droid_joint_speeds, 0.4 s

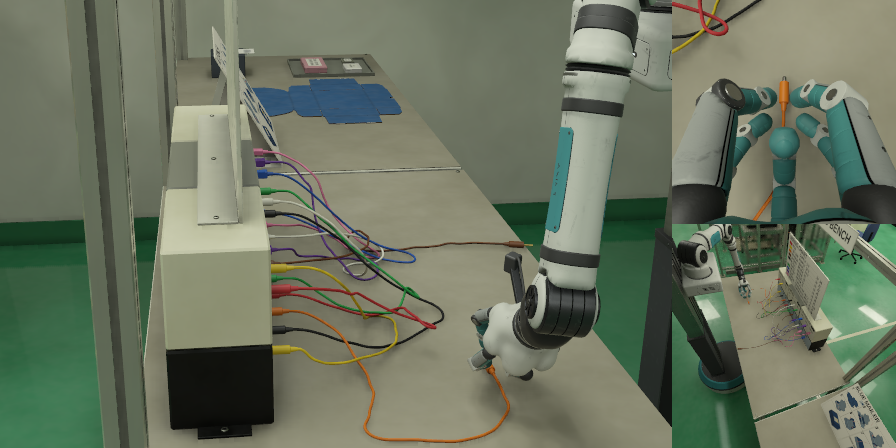R joints -56 85 79 -31 63 -47, 352 232 47, 4 -76 -65, -62 49 -61, 28, tips 0 -24 147, 23 -8 147, 12 17 147, 13 -17 93, -19 -6 147. Torso joints 970. Base. Camera 748 1464 716, -12 -93 -35, -99 13 0

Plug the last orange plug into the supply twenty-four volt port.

[0.08, 0.10, 0.02, -0.10, -0.11, 0.06, 0.82, 0.000, 0.000, 0.000, 0.000, 0.000, 0.000, 0.000, 0.000, 0.000, 0.000, 0.000, 0.000, 0.000, 0.000, 0.000, 0.000, 0.000, 0.000, 0.000]
